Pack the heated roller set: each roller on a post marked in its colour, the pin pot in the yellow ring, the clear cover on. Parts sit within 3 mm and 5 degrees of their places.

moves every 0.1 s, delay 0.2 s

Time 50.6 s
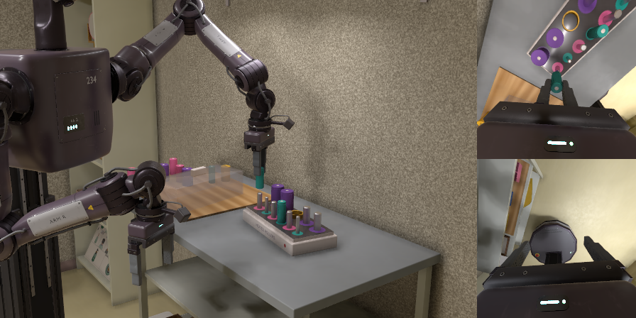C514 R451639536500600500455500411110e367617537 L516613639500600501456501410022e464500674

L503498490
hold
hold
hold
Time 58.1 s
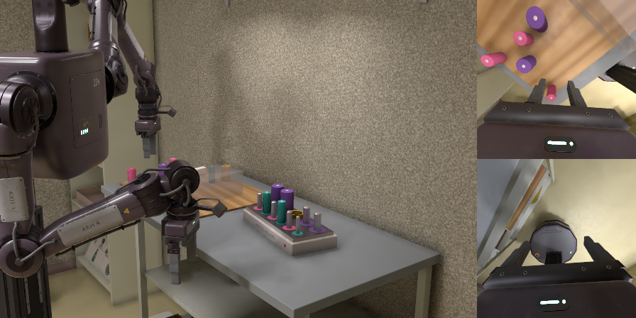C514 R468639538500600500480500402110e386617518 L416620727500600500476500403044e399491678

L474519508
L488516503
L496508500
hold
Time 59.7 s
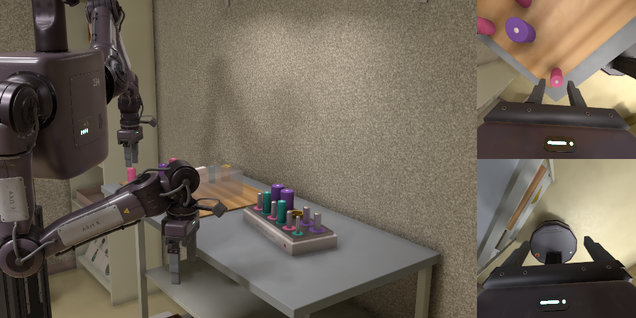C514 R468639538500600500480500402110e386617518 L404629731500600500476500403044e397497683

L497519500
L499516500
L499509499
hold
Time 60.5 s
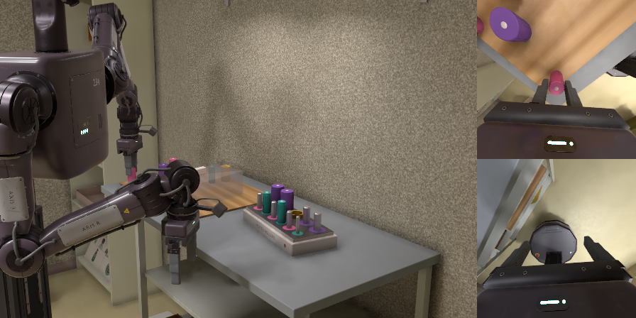C514 R468639538500600500480500402110e386617518 L403637731500600500475500403029e397503688

hold
L499498499
L499492499
L499483499
L501470499
L506460499
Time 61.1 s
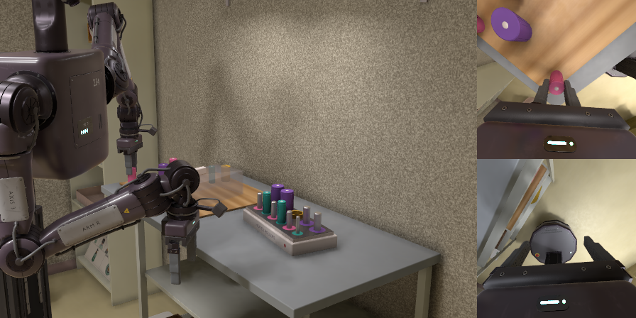C514 R468639538500600500480500402110e386617518 L403635731500600500476500403029e397501686

L521461497
L536470495
L545482494
L550490493500501500500
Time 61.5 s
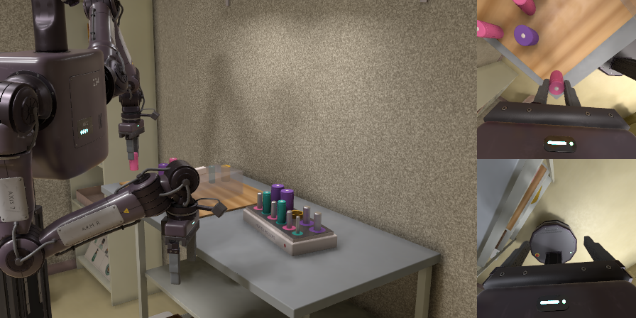C514 R468639538500600500480500402110e386617518 L410620730500600500476500403029e398491678

L552494490
L552496488
L551496486e519504505
L550496484e520504504
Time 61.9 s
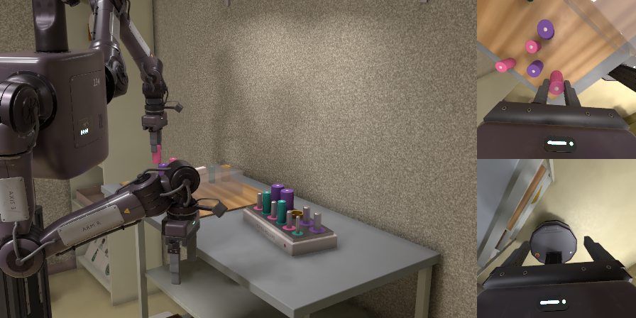C514 R468639538500600500480500402110e386617518 L432616727500600500475500403029e404491679

L549497481
L548496479
L547496477
L546496475
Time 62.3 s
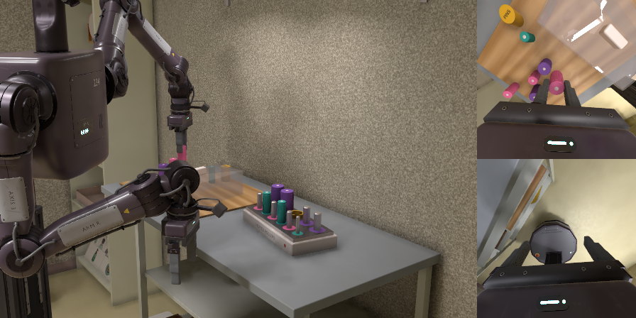C514 R468639538500600500480500402110e386617518 L455615720500600500475500403029e412493681

L545496471
L543496468e524507502
L541496467
L539496465
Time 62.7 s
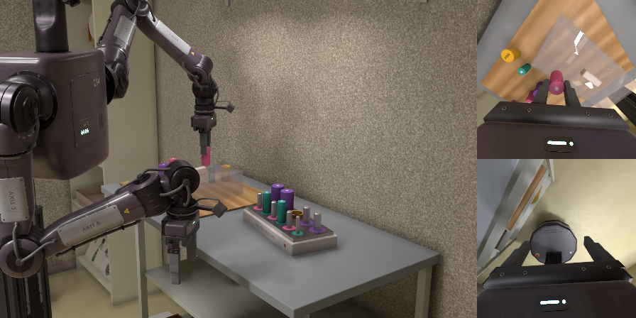C514 R468639538500600500480500402110e386617517 L476613708500600500475500403029e421496682

L537496462
L535496459e527507495
L532496457e528504491
L530495455
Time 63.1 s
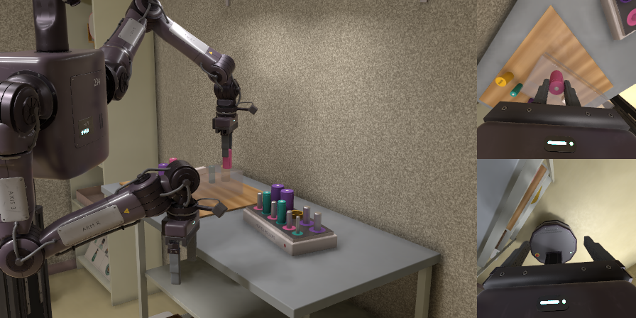C514 R468639538500600500480500402110e386617517 L493612693500600500475500403029e431499682

L528495454
L526496453
L523496451
L521495450
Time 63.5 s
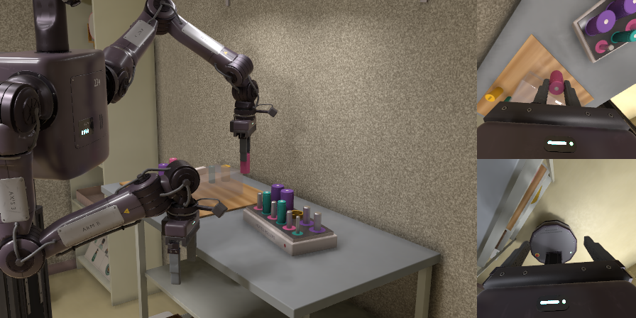C514 R468639538500600500480500402110e386617517 L507611673500600500475500403029e443500676

L518495449
L516496448e525509485
L514497449e525514487
L513497449e524513485
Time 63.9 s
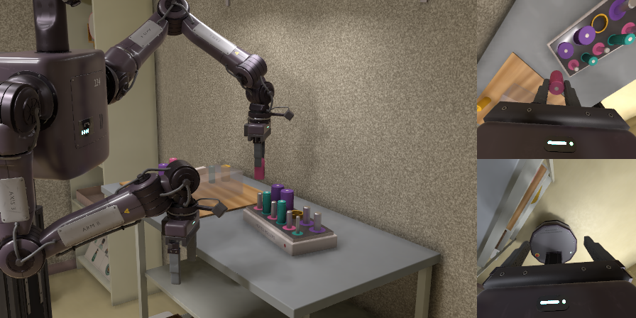C514 R468639538500600500480500402110e386617517 L516609651500600500475500403029e454501669

L511500450e524509479
L508504454e523510478
L504507468e518513486
L502509483e512511492
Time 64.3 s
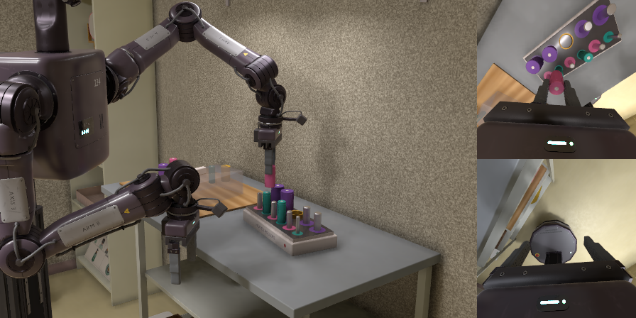C514 R468639538500600500480500402110e386617517 L522609630500600500475500403029e464506661

L500506494e506506496
hold
hold
hold
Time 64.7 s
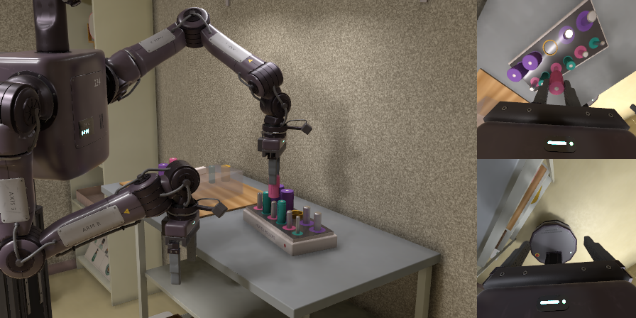C514 R468639538500600500480500402110e386617517 L523613623500600500475500403029e466508660

hold
hold
L499503500
L499508500
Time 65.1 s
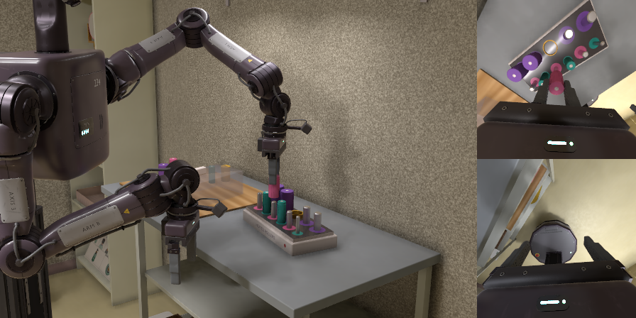C514 R468639538500600500480500402110e386617517 L523613623500600500475500403029e466508660

L499511500
L499513499
L498516499
L498519499
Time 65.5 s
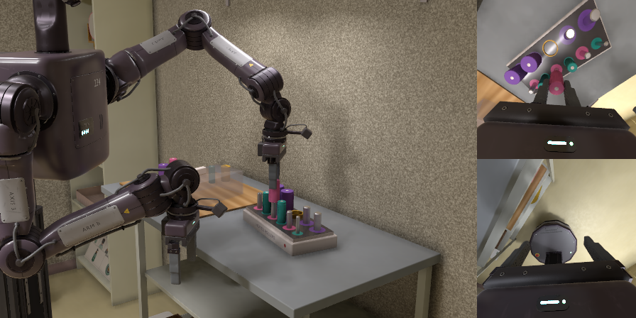C514 R468639538500600500480500402110e386617517 L524617623500600500475500403029e468511659

L499519500
L499518500
L499513499
L499508499
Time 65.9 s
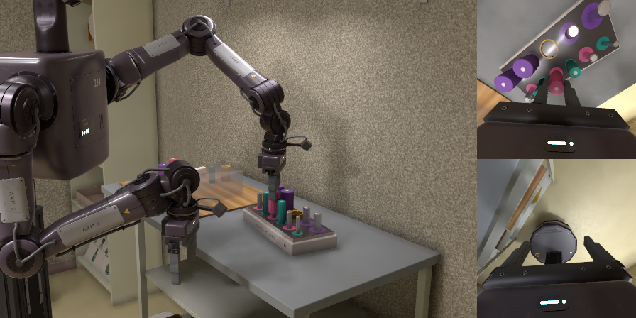C514 R468639538500600500480500402110e386617517 L524626623500600500475500403029e470515658

hold
hold
hold
L499499499
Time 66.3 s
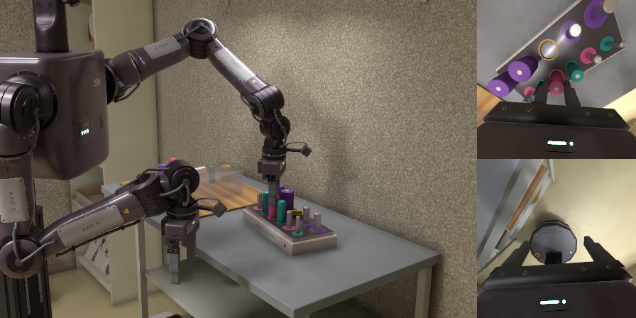C514 R468639538500600500480500402110e386617517 L524628623500600500475500403029e471516658

hold
hold
hold
L499499499500500500510
L499499499500500500509
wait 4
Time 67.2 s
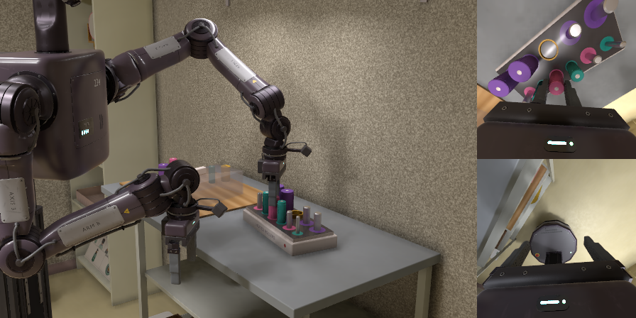C514 R468639538500600500480500402110e386617517 L524628623500600500475500403039e471516658

hold
L498493500
L498486501
L496475506
L492466514500500500506
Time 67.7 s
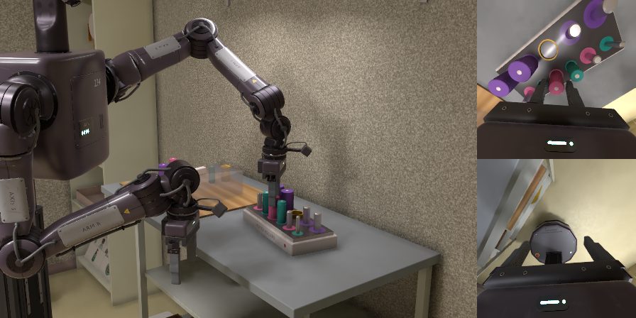C514 R468639538500600500480500402110e386617517 L524626623500600500475500403038e470514658

L486471528
L481483542
L477494550
L476501551
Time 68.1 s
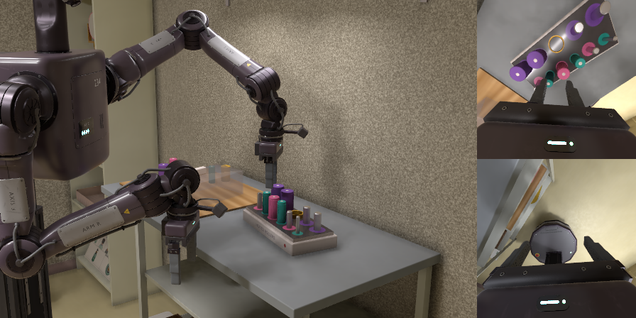C514 R468639538500600500480500402110e386617517 L519615632500600500475500403038e460509669

L475504550
L475504549
L474503549
L473503549501499500500
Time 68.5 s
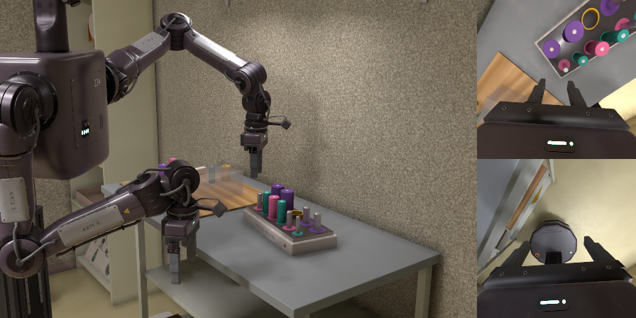C514 R468639538500600500480500402110e386617518 L509615655500600499475499403044e445514684

L473504547e468511518
L474504544501500500500e472497509
L474503544e475487503
L471503547e477482499
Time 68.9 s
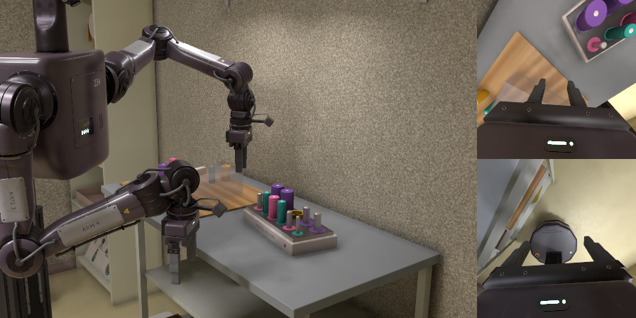C514 R468639539500600500480500402110e386617518 L498618676500600499475499403044e430519693

L470504549
L469504548
L469504547
L469504547
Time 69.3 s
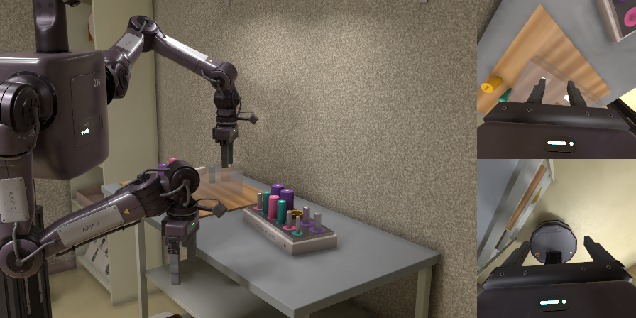C514 R468639538500600500480500402110e386617517 L486620696500600499475500403044e420511692

L468504547
L468504546
L467504545
L467504545
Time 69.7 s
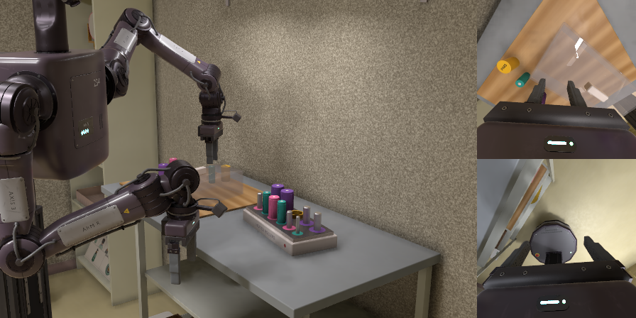C514 R468639538500600500480500402110e386617518 L473622717500600500475500403044e415508691

L467504545
L466504544
L465504543
L465504543
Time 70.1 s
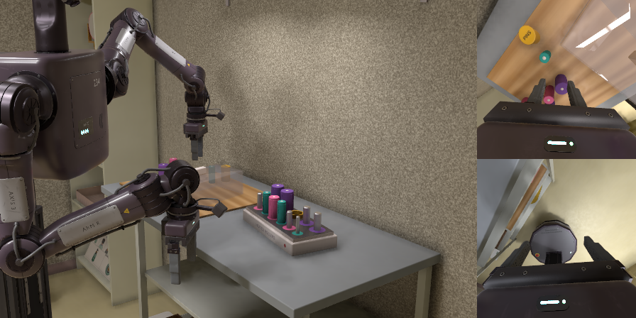C514 R468639538500600500480500402110e386617518 L458624737500600499475500403044e414510692

L466504542
L467505540
L472505533
L480505522
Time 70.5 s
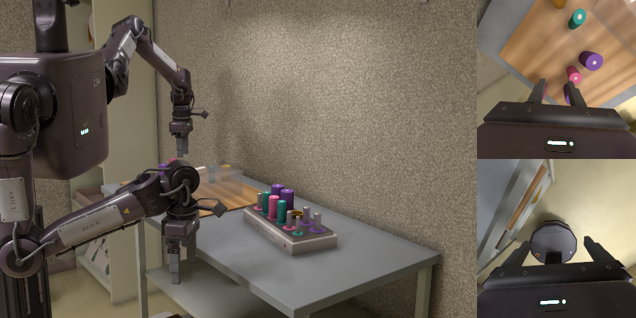C514 R468639538500600500480500402110e386617518 L444627756500600499475499403044e415516695

L489503511
L495500503
hold
L499499499
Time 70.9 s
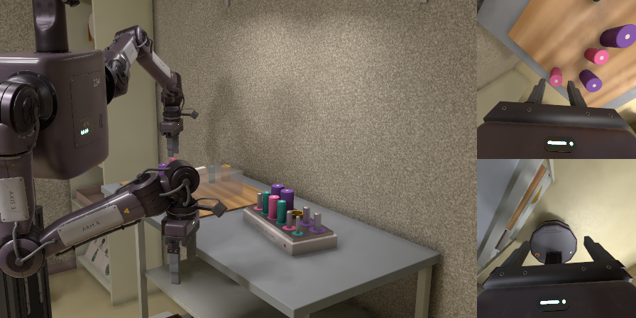C514 R468639538500600500480500402110e386617518 L436629765500600499475500403044e415521696

hold
L499505499
L499513499
L500518499500500500488
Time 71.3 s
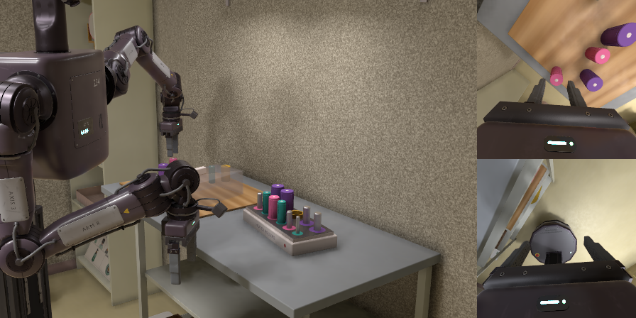C514 R468639538500600500480500402110e386617518 L436629765500600500475500403044e415521696

L499518499
L499513499
L499505499
hold
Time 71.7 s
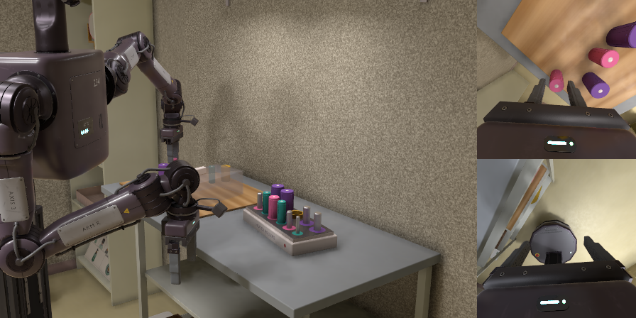C514 R468639538500600500480500402110e386617518 L436637765500600500475499403044e416527698

L498498499500500500488
hold
hold
hold
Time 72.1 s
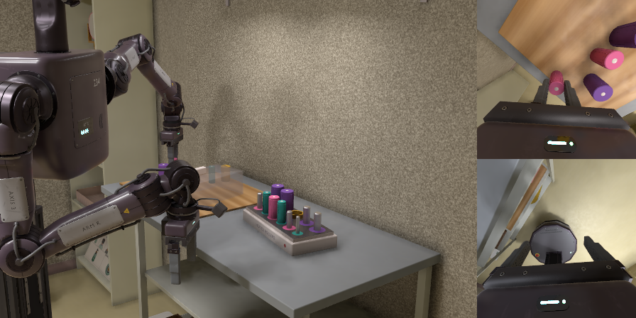C514 R468639538500600500480500402110e386617518 L436638765500600500475500403029e416527698

L499498499
L499491499
L499482499
L500468498
L501457495
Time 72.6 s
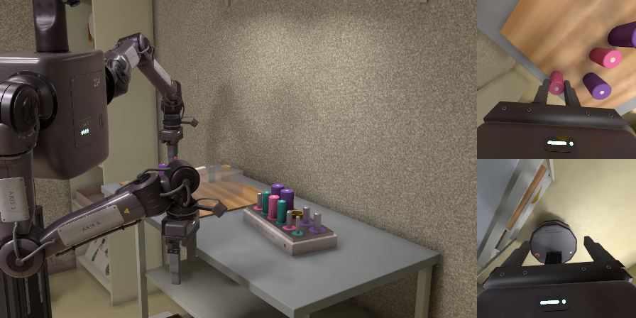C514 R468639538500600500480500402110e386617518 L437634765500600500475500403029e416524697

L508457484
L516466471e496466486
L523479461e498470486
L527489456
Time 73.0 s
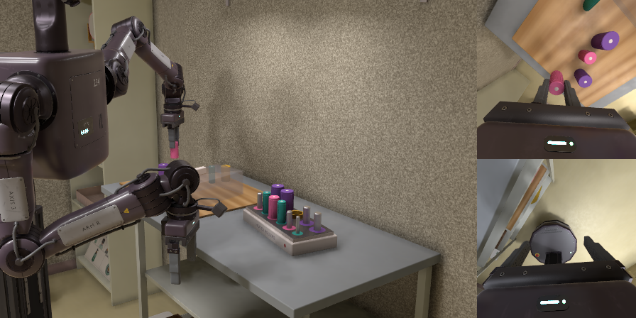C514 R468639538500600500480500402110e386617518 L440617759500600500475500403029e413510692

L528496453
L528498453
L528498453
L528497453
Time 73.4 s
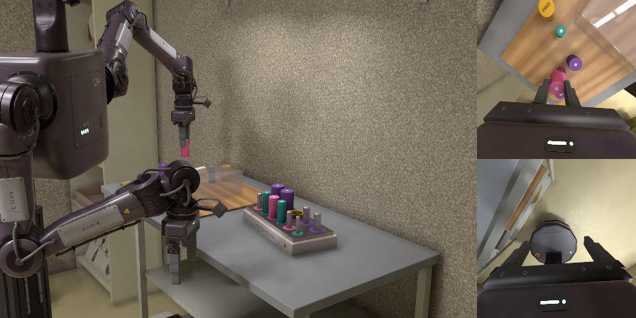C514 R468639538500600500480500402110e386617517 L453615739500600500475500403029e411501687

L528498453
L528498453
L528499453
L528499453
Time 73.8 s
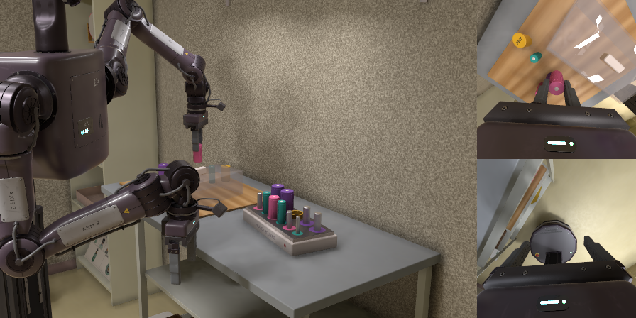C514 R468639538500600500480500402110e386617517 L466614718500600500475500403029e411500686

L528498453e514505502
L528498453e517506502
L528498453
L528498453
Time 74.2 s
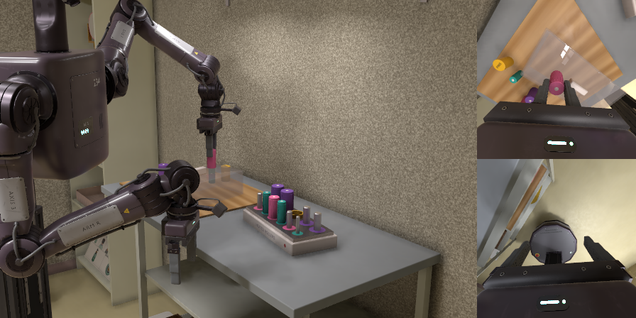C514 R468639538500600500480500402110e386617517 L479614698500600500475500403029e417501687

L528498453
L528498454
L528498453e533512497
L528498453e537504489
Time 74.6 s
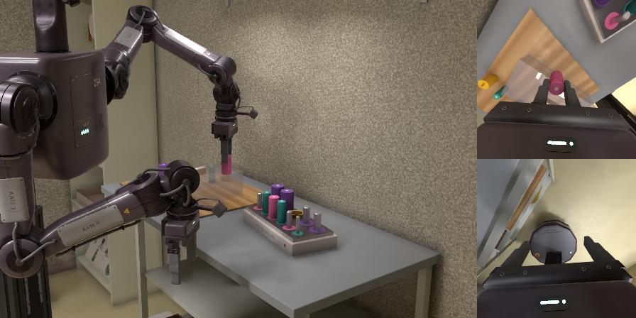C514 R468639538500600500480500402110e386617517 L492613678500600500475500403029e427508689

L529497452500500499500
L529497452
L527498453
L525498457
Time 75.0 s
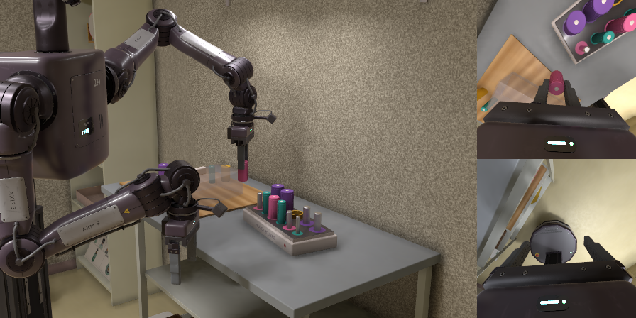C514 R468639538500600500480500402110e386617517 L505613658500600500476500403029e443508682

L518498468
L511499480
L504498491
L500498497
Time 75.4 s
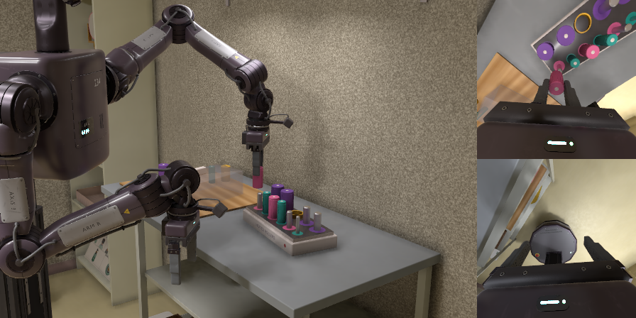C514 R468639538500600500480500402110e386617517 L514613643500600500476500403029e454506672

hold
hold
L499504500
L498509500
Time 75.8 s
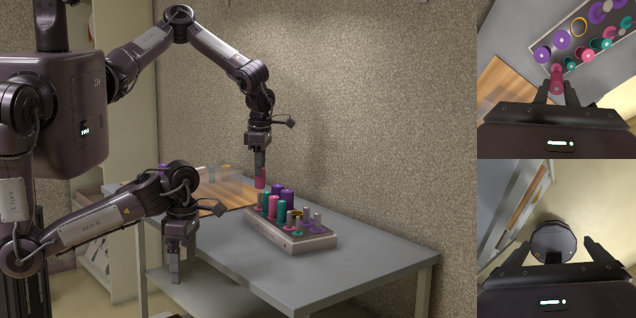C514 R468639538500600500480500402110e386617517 L514613643500600500476500403029e454506672

L498511500
L499512499
L499516499
L499519500
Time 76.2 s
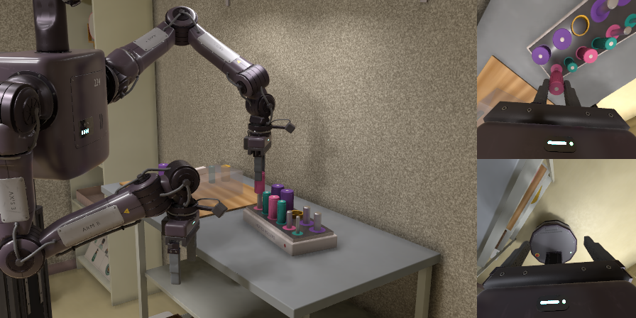C514 R468639538500600500480500402110e386617517 L514618643500600500476500403029e456508672

L499519500
L499517499
L498512499
L498507499
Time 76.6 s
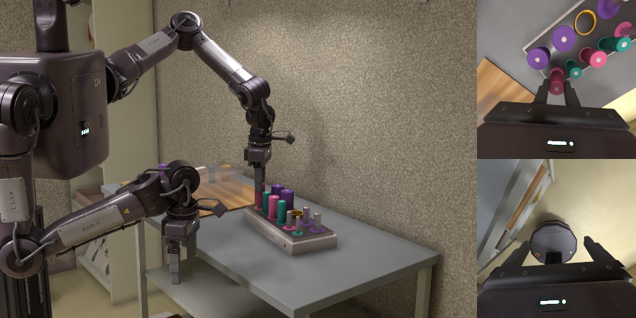C514 R468639538500600500480500402110e386617517 L514626643500600500475500403029e460512671

L499503500
L499500500
hold
hold
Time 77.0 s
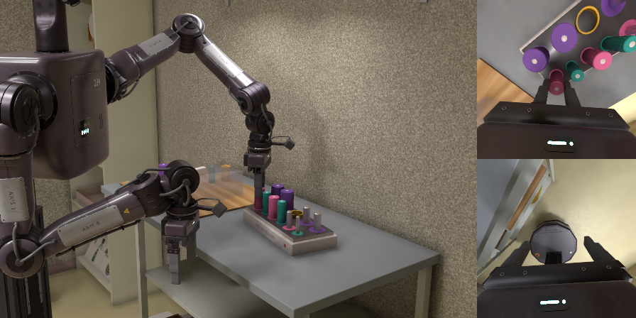C514 R468639538500600500480500402110e386617517 L514628643500600500475500403029e460513671

L499500500500500500510
L499500500500500500509
hold
hold
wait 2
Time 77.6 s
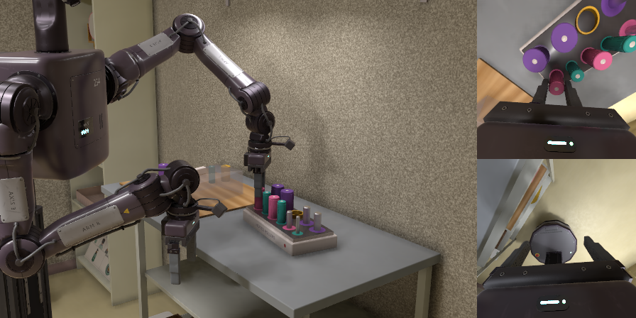C514 R468639538500600500480500402110e386617517 L514629643500600500475500403038e460513671

L498496499
L498490499
L499481499
L499472499
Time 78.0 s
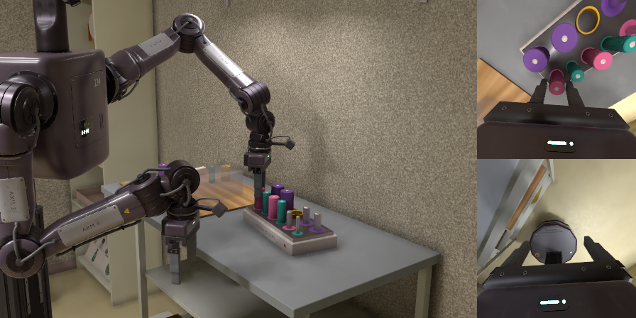C514 R468639538500600500480500402110e386617517 L514627643500600500475500403038e460512671

L498471499
L498477500
L499487500
L499495499
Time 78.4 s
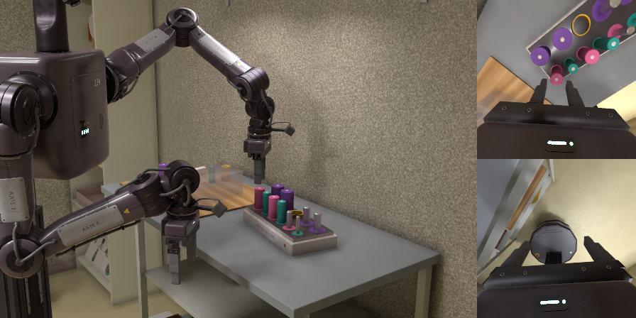C514 R468639538500600500480500402110e386617517 L514616643500600500475500403038e455508672

hold
L499499499
hold
B502500495
B508499481
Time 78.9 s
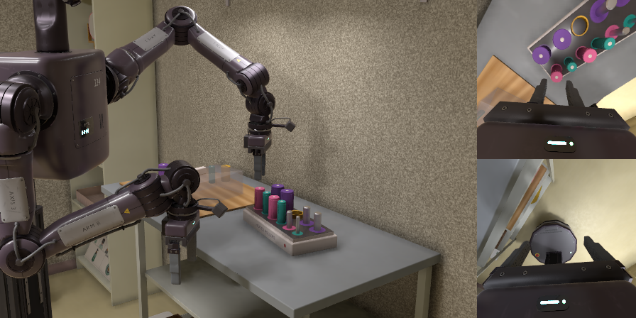C514 R468639538500600500480500402110e386617517 L514615643500600500475500403038e455507672

B515498463
B521496449
B524496443
B523496446
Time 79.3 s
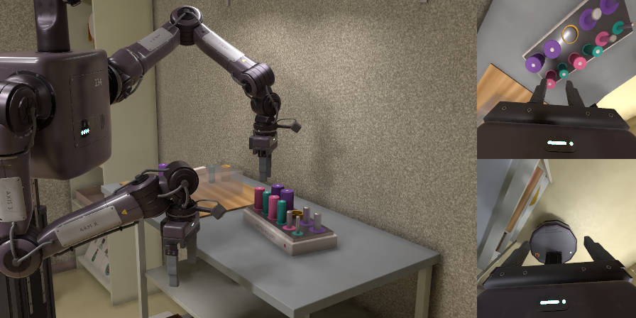C514 R469639531500600500473500404110e386617515 L523615631500600499468500405038e471507662

B518497457
B511498474
hold
hold
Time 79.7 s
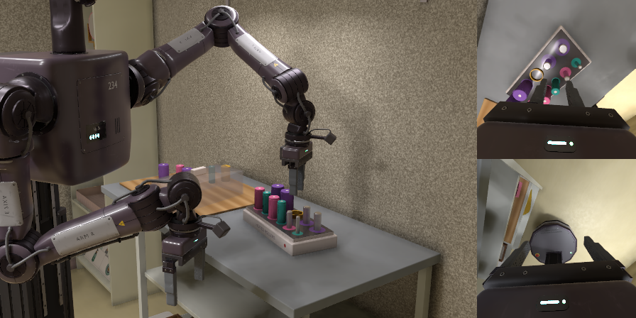C514 R471639513499600500459500409110e386617512 L540615605500600500454500411038e489507647

hold
hold
hold
hold
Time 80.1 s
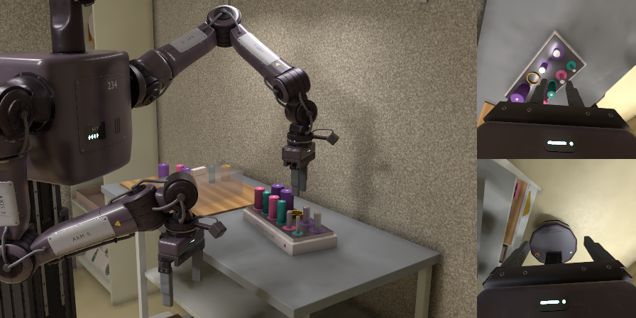C514 R470639514500600500458500409110e386617512 L539615605500600500454500411038e489507647

hold
hold
hold
hold
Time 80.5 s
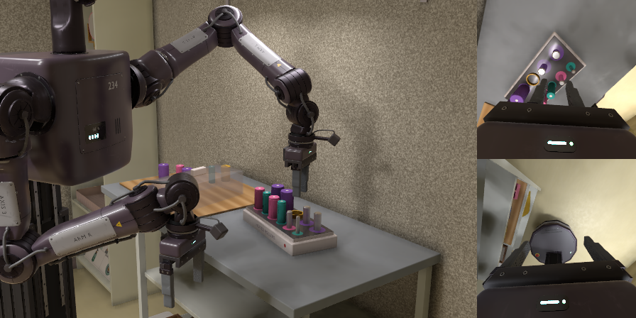C514 R470639513500600500458500409110e386617512 L539615604500600500454500411038e489507647

L495499506
L491500515
L485500530
L479500542
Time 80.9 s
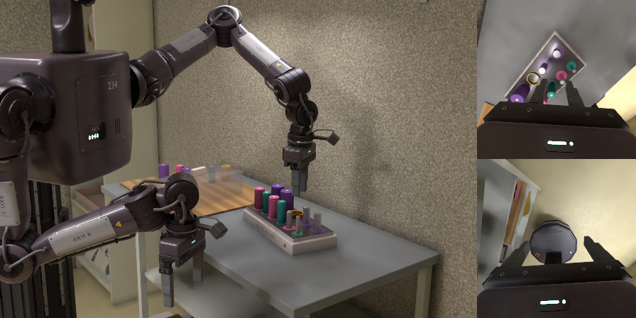C514 R470639513500600500458500409110e386617512 L538615606500600500454500411038e487508650

L476500547
L475501548e468512535
L476501546e467503526
L476501545e468493517
